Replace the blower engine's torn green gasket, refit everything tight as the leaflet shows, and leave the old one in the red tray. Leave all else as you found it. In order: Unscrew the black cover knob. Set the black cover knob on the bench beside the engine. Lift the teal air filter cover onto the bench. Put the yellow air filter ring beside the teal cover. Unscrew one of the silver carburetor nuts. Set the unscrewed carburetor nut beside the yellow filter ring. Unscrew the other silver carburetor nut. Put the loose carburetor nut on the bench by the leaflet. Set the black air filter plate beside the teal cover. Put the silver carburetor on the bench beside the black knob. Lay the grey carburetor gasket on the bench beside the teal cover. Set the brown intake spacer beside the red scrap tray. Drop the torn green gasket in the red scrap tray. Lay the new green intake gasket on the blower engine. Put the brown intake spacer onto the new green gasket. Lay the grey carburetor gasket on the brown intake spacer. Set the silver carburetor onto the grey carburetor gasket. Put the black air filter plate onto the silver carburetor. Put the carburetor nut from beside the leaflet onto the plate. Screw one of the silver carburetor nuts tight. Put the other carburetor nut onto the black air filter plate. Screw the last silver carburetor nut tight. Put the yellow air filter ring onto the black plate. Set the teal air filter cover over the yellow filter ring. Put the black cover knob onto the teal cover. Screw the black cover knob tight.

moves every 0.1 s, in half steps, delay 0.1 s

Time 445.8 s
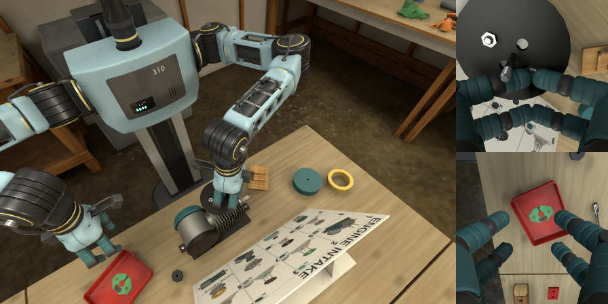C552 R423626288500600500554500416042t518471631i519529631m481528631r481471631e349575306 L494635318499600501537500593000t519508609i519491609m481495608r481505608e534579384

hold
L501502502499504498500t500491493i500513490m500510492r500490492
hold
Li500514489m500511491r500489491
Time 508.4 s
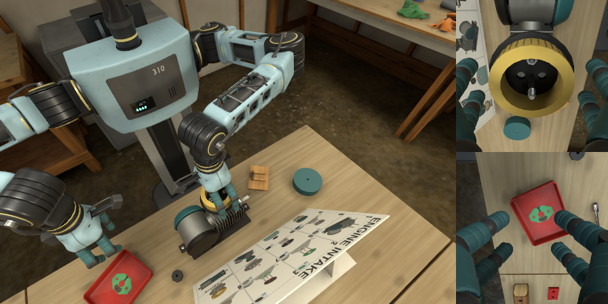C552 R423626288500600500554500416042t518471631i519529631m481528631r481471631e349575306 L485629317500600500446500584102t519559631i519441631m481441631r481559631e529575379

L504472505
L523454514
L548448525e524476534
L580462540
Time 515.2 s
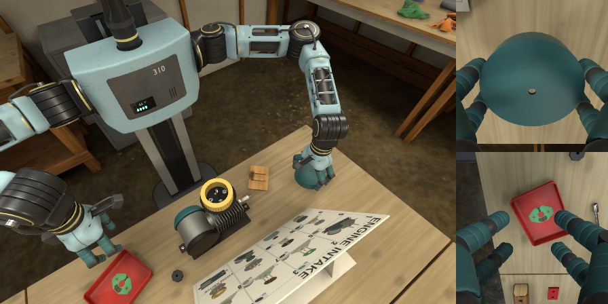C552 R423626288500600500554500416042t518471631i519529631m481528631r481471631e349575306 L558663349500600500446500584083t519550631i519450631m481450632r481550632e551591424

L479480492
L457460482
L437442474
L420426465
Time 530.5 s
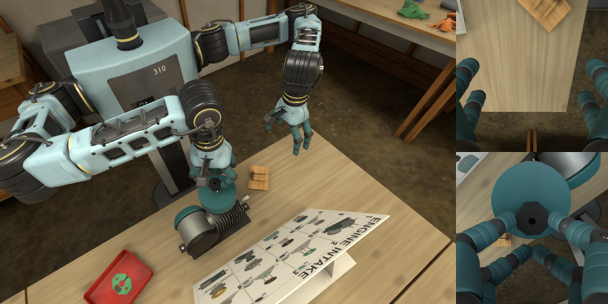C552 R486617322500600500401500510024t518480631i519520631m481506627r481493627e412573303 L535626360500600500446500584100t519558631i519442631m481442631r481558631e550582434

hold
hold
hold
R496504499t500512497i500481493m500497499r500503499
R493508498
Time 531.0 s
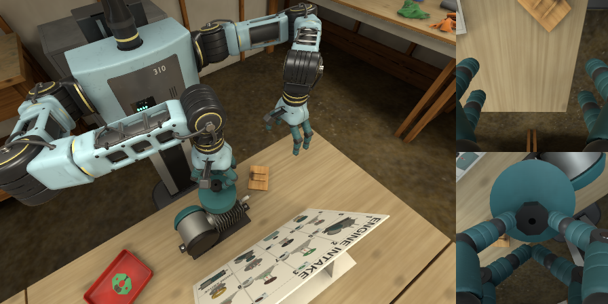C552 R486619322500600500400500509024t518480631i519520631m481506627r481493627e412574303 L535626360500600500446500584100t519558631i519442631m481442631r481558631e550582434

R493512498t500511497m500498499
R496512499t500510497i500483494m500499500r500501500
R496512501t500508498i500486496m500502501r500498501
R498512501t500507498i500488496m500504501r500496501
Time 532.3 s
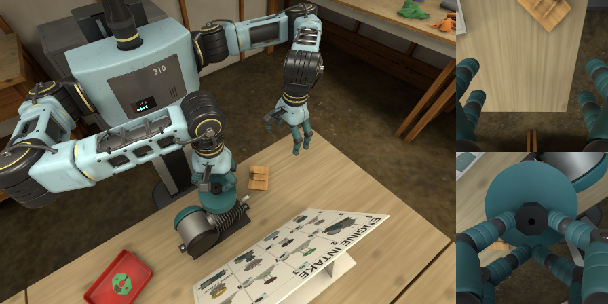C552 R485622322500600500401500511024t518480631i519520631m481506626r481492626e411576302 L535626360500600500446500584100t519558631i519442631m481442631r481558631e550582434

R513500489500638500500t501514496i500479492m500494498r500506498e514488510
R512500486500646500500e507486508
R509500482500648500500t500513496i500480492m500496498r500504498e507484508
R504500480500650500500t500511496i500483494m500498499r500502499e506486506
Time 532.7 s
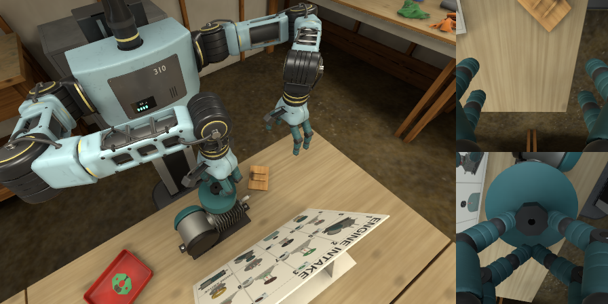C552 R488622321500600500430500571024t519480631i519520631m481506627r481493627e413573304 L535626360500600500446500584100t519558631i519442631m481442631r481558631e550582434

R500500479500650500500t500510497i500485495m500501500r500499500e501488504
R495500478500650500500t500509497i500486495e499488503
R491500478500650500500e492486501
R488500481500650500500t500511497i500483494m500498499r500502499e489486499
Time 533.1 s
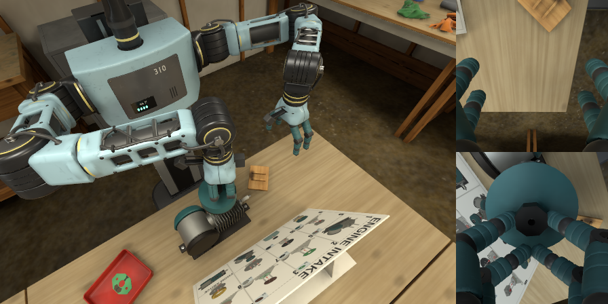C552 R489622317499600500506500600024t518480631i519520631m481507627r481492627e414571305 L535626360500600500446500584100t519558631i519442631m481442631r481558631e550582434

R482500483500650500500t500513496i500481493m500495498r500505498e485484499
R479498486500650500500t501514496i500479492m500494498r500506498e482484497
R476498491500650500500t501513496m500495498e480482498
R475498495500650500500t501512496i500481492m500497498r500503498e480482498
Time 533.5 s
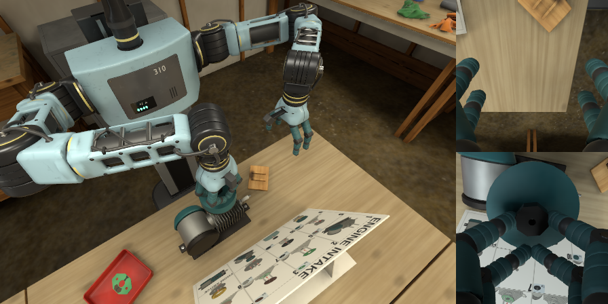C552 R488622314500600500579500561024t518480631i519520631m481506627r481493627e411568304 L535626360500600500446500584100t519558631i519442631m481442631r481558631e550582434

R473498500500650500500t500510497i500483494m500499499r500501499e483480499
R474498504500648500500t500509497i500485495m500501500r500499500e484478501
R476498510500648500500e484476503
R477498514500650500500e485474505
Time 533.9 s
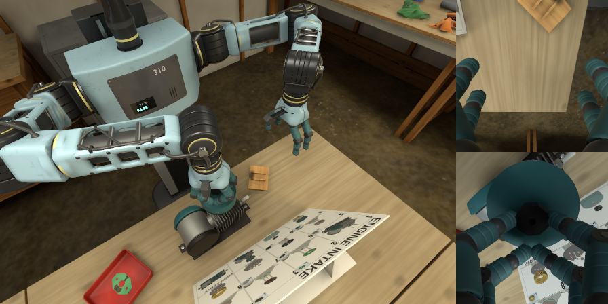C552 R484622313500600500598500481024t518480631i519521631m481506627r481492627e408565304 L535626360500600500446500584100t519558631i519442631m481442631r481558631e550582434

R480498517500650500500t500511497i500482494m500498499r500502499e488472508
R485498519500650500500i500481493m500496499r500504499e494470513
R488498523500650500500t500511496i500480492m500496498e499470515
R493498523500650500500i500481493m500497499r500503499e502468518
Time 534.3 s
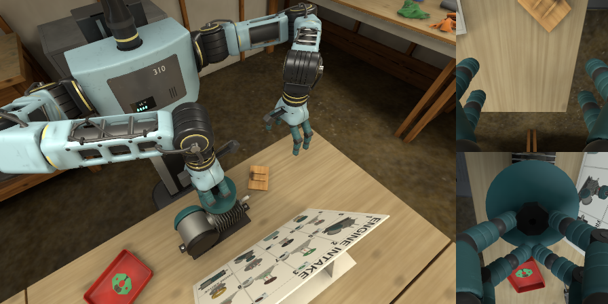C552 R481622315500600500551500414024t518480631i519521631m481506627r481492627e405560305 L535626360500600500446500584100t519558631i519442631m481442631r481558631e550582434

R497498524500650500500t501510497i500483494m500499500r500501500e507468521
R503498522500650500500t501509498i500484495m500501500r500499500e512468524
R507498521500650500500e515468529
R507498517500624500500t500509497i500485495e514474525
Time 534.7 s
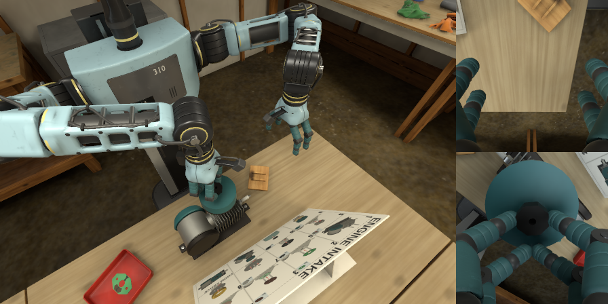C552 R481622319500600500469500405025t519480631i519521631m481507627r481492627e406555309 L535626360500600500446500584100t519558631i519442631m481442631r481558631e550582434

R505498509500578500500t500508498i500486496m500501501r500499501
R501498504500536500500t500507498i500488496m500502501r500498501 L498498501
hold
Rt500506498i500489496m500503501r500497501
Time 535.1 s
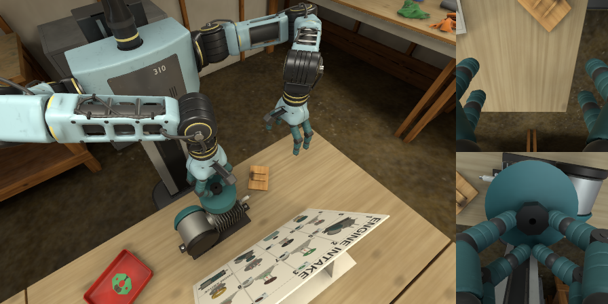C552 R482622321499600500424500434025t519480631i519521631m481508628r481491628e408551312 L535626360500600500446500584100t519558631i519442631m481442631r481558631e550582434

Ri500489497m500503501r500497501
Rt500504499i500492498m500502501r500498501
R496498501t500502500i500497500m500499500r500501500
Rt500499500i500501500m500499499r500501499
R494498502t500497500i500503500m500502500r500498500
R494500500500490500500t500495500i500505500m500505500r500495500
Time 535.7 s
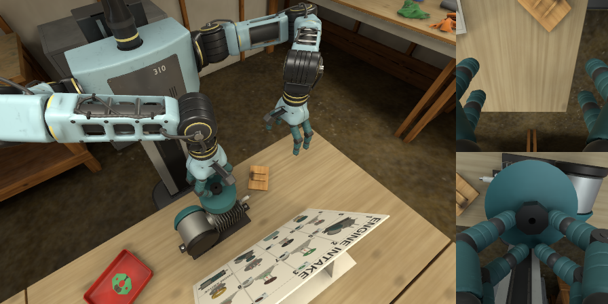C552 R482622321499600500424500435028t518478632i519522632m481510628r481489628e407551312 L535626360500600500446500584100t519558631i519442631m481442631r481558631e550582434

R490500495500452500500t500493500i500507500m500512502r500488502
R488500489500406500500t500497499i500503499m500513502r500488502e490522480
R488500483500372500500m500511502r500490502e488530475
R491498480502358499500e490534474
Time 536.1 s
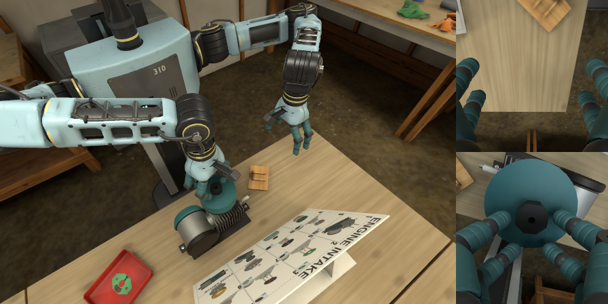C552 R481622320499600500447500415039t518473631i519527631m481521630r481478630e406553310 L535626360500600500446500584100t519558631i519442631m481442631r481558631e550582434

R495500477502352499500m500504501r500497501e494536475
R499500477500352500500e497536478
R503500478499350498500r500498500e503534482
R508500481499352498500r500499500e508534487
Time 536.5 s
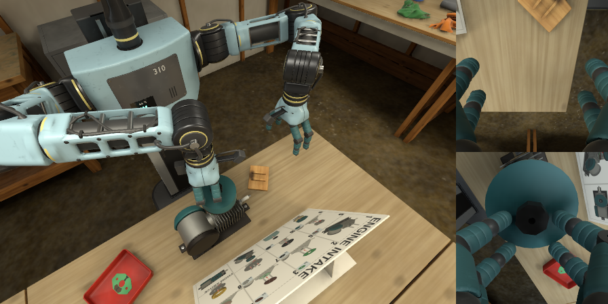C552 R480622316499600500527500404037t518473631i519527631m481526631r481474631e405558306 L535626360500600500446500584100t519558631i519442631m481442631r481558631e550582434

R512500484500350500500e512532490
R515500487500352500500e517532493
R518498490500350500500e520528496
R520498496500352500500e523526499
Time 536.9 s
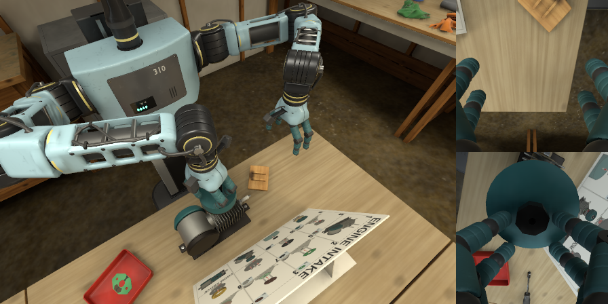C552 R483622313500600500590500456037t518473631i519527631m481526631r481474631e406563304 L535626360500600500446500584100t519558631i519442631m481442631r481558631e550582434

R521500500500350500500e523524501
R521500506500350500500e524524503
R518500509500350500500e524522503
R516500516502352499500e522520503
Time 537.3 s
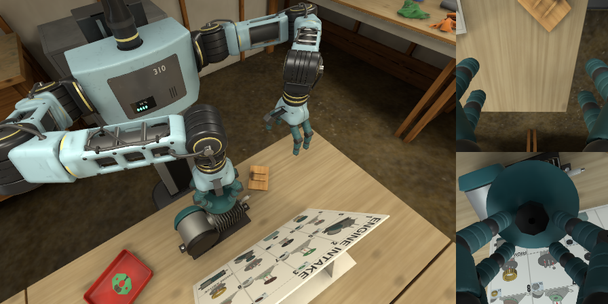C552 R487622313499600500592501538037t518473631i519527631m481526631r481474631e410567304 L535626360500600500446500584100t519558631i519442631m481442631r481558631e550582434

R512498517499352498500e518518503
R509500522501352497500e515520501
R503500522499350498500e511516501
R499498523500350500500e511514501
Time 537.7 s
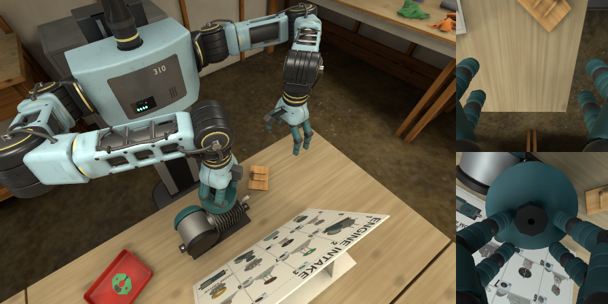C552 R489622316500600500533500594037t518473631i519527631m481526631r481474631e413570305 L535626360500600500446500584100t519558631i519442631m481442631r481558631e550582434

R495500525500350500500e504514499
R491498524500352500500e503516497
R486500521500352500500e496514495
R481498519500352500500e491514492
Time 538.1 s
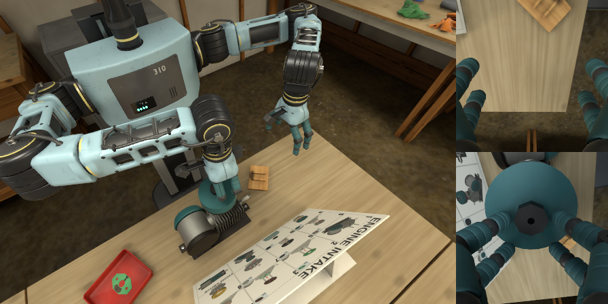C552 R489622320500600500452500588037t518473631i519527631m481526631r481474631e414572305 L535626360500600500446500584100t519558631i519442631m481442631r481558631e550582434

R477500514500350500500e489514491
R478498509502358499500e486514490
R483500505502398499500
R489500504500444500500
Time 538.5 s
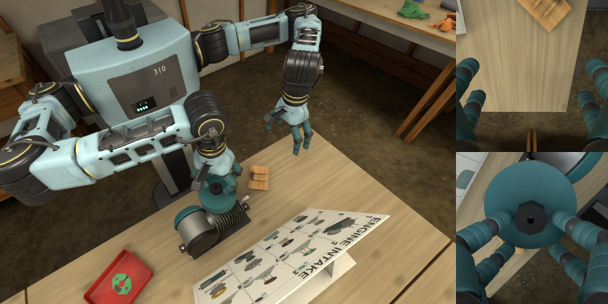C552 R486622322500600500403500524037t518473631i519527631m481526631r481474631e412574303 L535626360500600500446500584100t519558631i519442631m481442631r481558631e550582434

hold
R496498501500494500500
hold
hold
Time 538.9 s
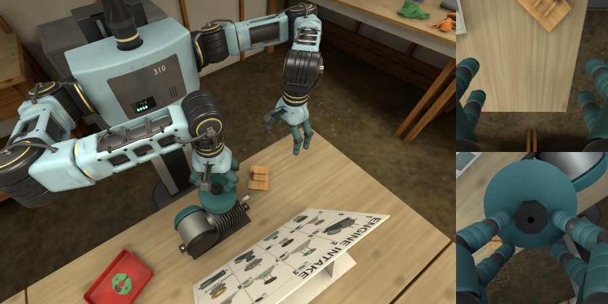C552 R485622322500600500400500508037t518473631i519527631m481526631r481474631e412575303 L535626360500600500446500584100t519558631i519442631m481442631r481558631e550582434

hold
Rt500504500i500496500m500495500r500505500
R498498501499502498500
Rt500504500m500495500
R498498501499510498500t500504500i500496500m500495500r500505500
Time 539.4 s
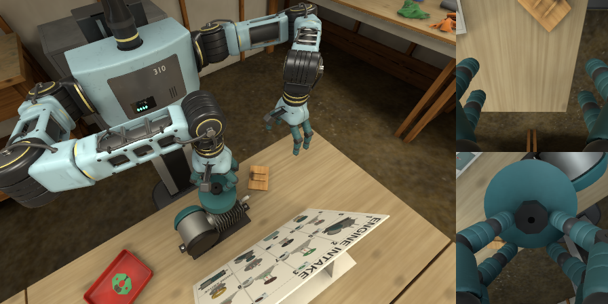C552 R485622322500600500400500509031t518477631i519524631m481522631r481477631e412575303 L535626360500600500446500584100t519558631i519442631m481442631r481558631e550582434

R503500497500548500500t500504500i500496500
R511500494500594500500t500499500
R514500491500628500500t500506498i500491498m500491497r500509497e516490510
R515500487500644500500t500521492i500471487m500471486r500529486e514486510
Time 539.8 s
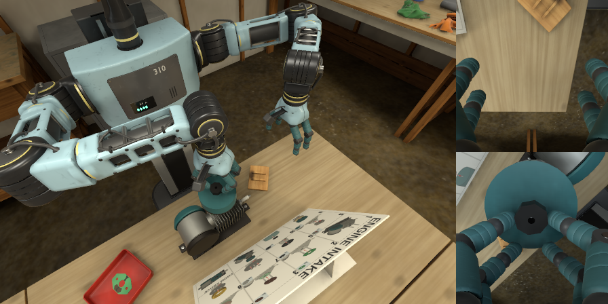C552 R487622322500600500408500538028t518477631i519522631m481518631r481481631e412575303 L535626360500600500446500584100t519558631i519442631m481442631r481558631e550582434

R512500484500648500500t500533483i500456471m500458470r500542470e509482510
R509498482500648500500t500534480i500454465m500463469r500537469e507484508
R504498480500648500500t500531483i500456471m500471478r500529478e502486506
R500498479500648500500t501528486i500460475m500475482r500525482e501488504
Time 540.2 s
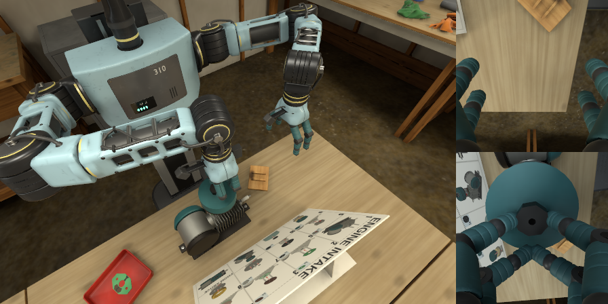C552 R489622319500600500466500594023t518481630i519520630m481504626r481495625e414572304 L535626360500600500446500584100t519558631i519442631m481442631r481558631e550582434

R495498478500650500500t501526488i500462477m500477484r500523484e494486502
R490496480498650501500t501525489i500463479m500478486r500522486
R484498482498650501500t500524490i500464480m500479487r500521487
R480498483500650500500t500523490i500465481m500480487r500520488e484486497
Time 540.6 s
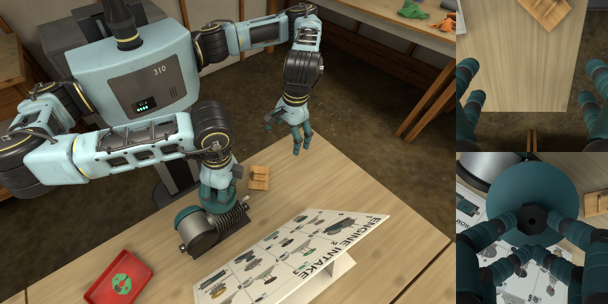C552 R489622315500600500548500588023t519481630i519520630m481505626r481495626e413570305 L535626360500600500446500584100t519558631i519442631m481442631r481558631e550582434

R477498486500650500500t500522491i500467483m500481489r500519489e480482496
R474498491500650500500i500468484m500482490r500517490e480480498
R473496496500648500500t500521492i500469485m500483491r500516491e480480498
R473498500500648500500t500519493i500470486m500484491r500515491e479478500
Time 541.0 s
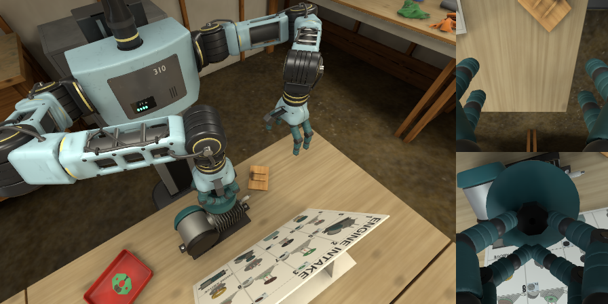C552 R486622313500600500597500522024t519481630i519520631m481505627r481495626e410567304 L535626360500600500446500584100t519558631i519442631m481442631r481558631e550582434

R473498507500648500500i500471487m500486492r500514492e482476502
R474498510500650500500t500518494i500472488m500487493r500513493e482474504
R478498516500650500500t500516494i500474488m500488493r500512494e487474506
R480498517502650499500t500515495i500475489m500490494r500510495e490472509
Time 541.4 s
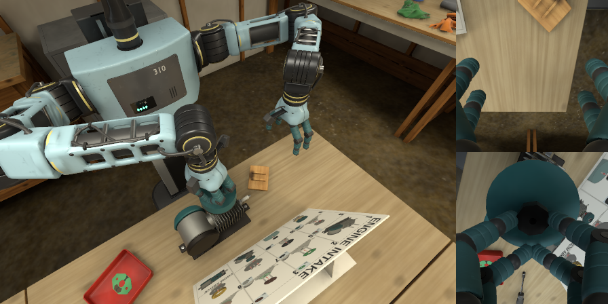C552 R482622314500600500582499442024t519481630i519521631m481505627r481494627e406563304 L535626360500600500446500584100t519558631i519442631m481442631r481558631e550582434

R486498521502650499500t500513496i500477491m500492496r500508496e495472512
R488498523502650499500t500512496i500479492m500494497r500507497e499470515
R493498523500648500500i500481493m500495498r500505498e504470520
R497498524500648500500t500511496i500482493m500496498r500504498e509468522
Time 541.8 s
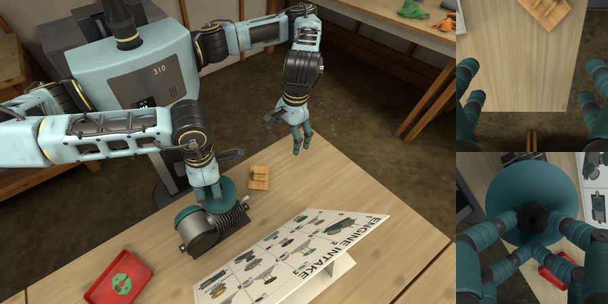C552 R480622317500600500511500401025t519480631i519521631m481506627r481494627e404558306 L535626360500600500446500584100t519558631i519442631m481442631r481558631e550582434

R503498524500650500500t500510497i500483494m500497498r500503498e515468527
R507498521502642499500i500484494e517470526
R505498515502604499500m500497499r500503499
Ri500483494m500496499r500504499
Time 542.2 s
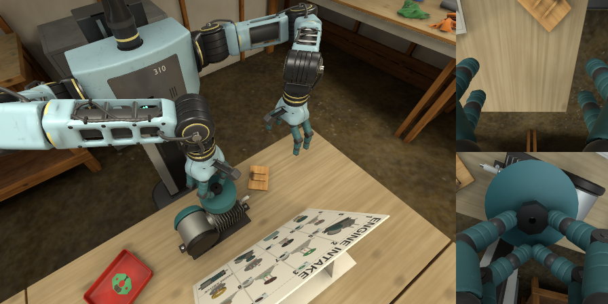C552 R481622320500600500435500424025t519480631i519521631m481506627r481493627e406553310 L535626360500600500446500584100t519558631i519442631m481442631r481558631e550582434

Rt500511496i500481493m500495498r500505498
R496498501i500482494
Rt500511497i501483494m500496498r500504498
Rt500510497i501484494m500497498r500503498
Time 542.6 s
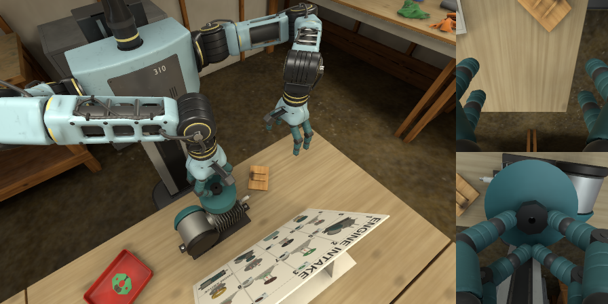C552 R482622321500600500423500436025t519480631i519521631m481506627r481493627e407552311 L535626360500600500446500584100t519558631i519442631m481442631r481558631e550582434

Rt500505498i500492497m500498499r500502499
Rt500501500i500501500m500499500r500501500
Rt500498500i500502500m500502500r500498500
R496498501500498500500t500496500i500504500m500504500r500496500
R493498498500472500500t500493500i500507500m500513502r500487502
R489498491500428500500i500506500m500515503r500485503
R489500485499388498500t500498500i500502500m500514503r500486503e489526478
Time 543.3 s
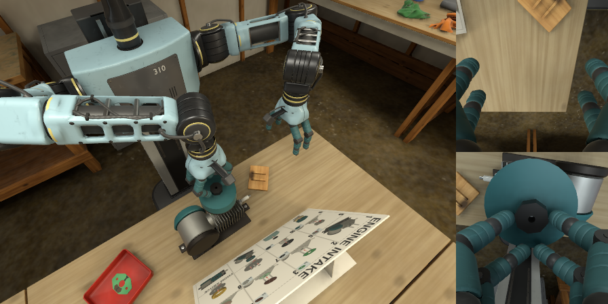C552 R482622321500600500426500433034t519475631i519525631m481511628r481489628e407552311 L535626360500600500446500584100t519558631i519442631m481442631r481558631e550582434

R490500480499364498500m500509502r500491502e488530476
R493500477500354500500m500506501r500495501e493532477
R497498478500352500500e495534478
R502498479500350500500r500498500e502536480
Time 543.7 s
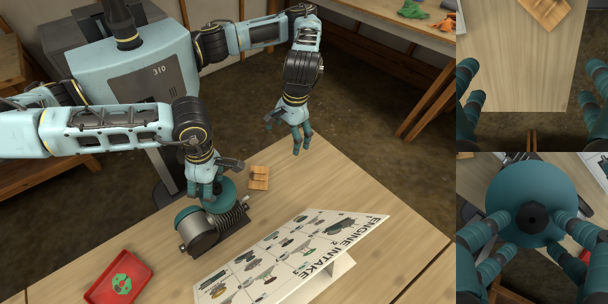C552 R480622318500600500485500401039t519473631i519527631m481524631r481475631e405556307 L535626360500600500446500584100t519558631i519442631m481442631r481558631e550582434

R504500480500350500500e506534486
R508500481499352498500e511532488
R514500483499352498500e514530491
R517500488499352498500e519530494
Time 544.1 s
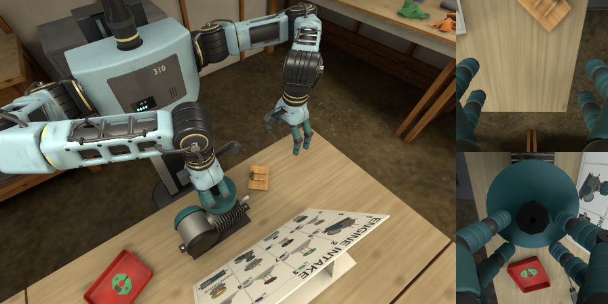C552 R481622315500600500564500423038t519473631i519527631m481526631r481474631e405562305 L535626360500600500446500584100t519558631i519442631m481442631r481558631e550582434

R519500494498350501500e523526499
R520500498498350501500e525526500
R520498504500350500500e526524502
R519500508500352500500e524524503
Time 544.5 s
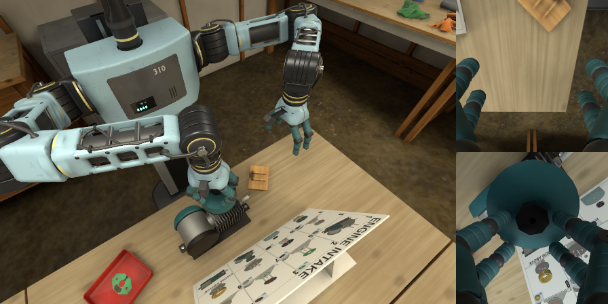C552 R485622313500600500600500497038t519473631i519527631m481526631r481474631e408566304 L535626360500600500446500584100t519558631i519442631m481442631r481558631e550582434

R517500514499352498500e522520503
R514500517499350498500e520518504
R510498520499350498500e518518503
R507498521500350500500e516516503
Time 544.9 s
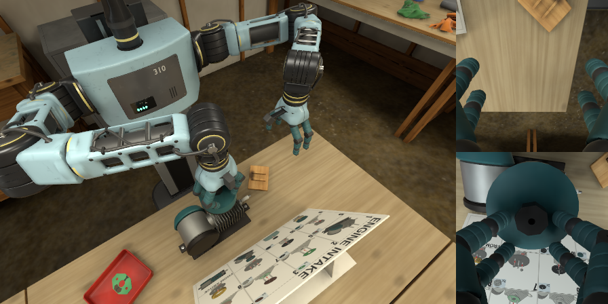C552 R488622314500600500569500572038t519473631i519527631m481526631r481473631e412569304 L535626360500600500446500584100t519558631i519442631m481442631r481558631e550582434

R503498522500352500500e513516502
R497500524500352500500e508514499
R493500523499352498500e503514497
R488500523499350498500e498516494
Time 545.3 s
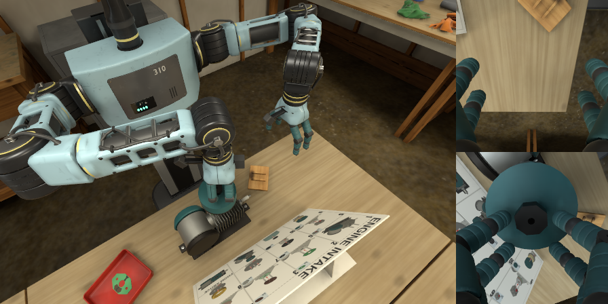C552 R489622318500600500492500600038t519473631i519527631m481526631r481473631e414572305 L535626360500600500446500584100t519558631i519442631m481442631r481558631e550582434

R483500520500350500500e494514494
R480498515500350500500e491514492
R476498512500352500500e489512491
R480498509500376500500
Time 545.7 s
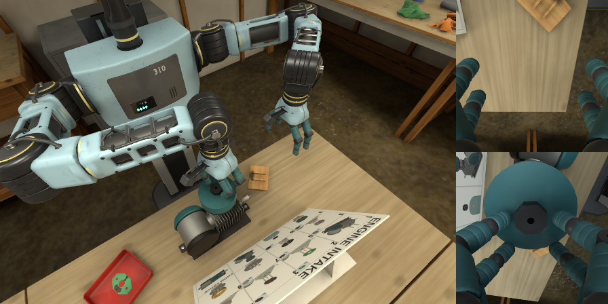C552 R488622321500600500420500560038t519473631i519527631m481526631r481473631e413574304 L535626360500600500446500584100t519558631i519442631m481442631r481558631e550582434

R485500505500422500500
R490500503500464500500
hold
hold
